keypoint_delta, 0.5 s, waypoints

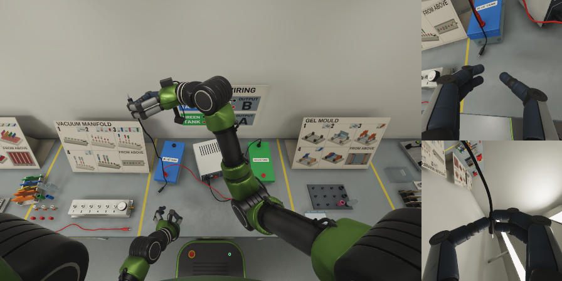R -218 391 359, -97 19 -18, 9 -39 -92, 4, tips 0 -11 128, 12 9 130, -12 11 130. L -184 866 185, -21 68 70, 92 37 -9, 27, tips 0 23 145, 12 -21 147, -12 -22 147. Base. Head 0 57. Camera 1828, 0 84 54, 100 0 0

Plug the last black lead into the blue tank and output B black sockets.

R500478501501497496500501504t500510494i500493496m500491495 L500500500500500500500500500t500500500i500500500m500500500 B500500500 E500500
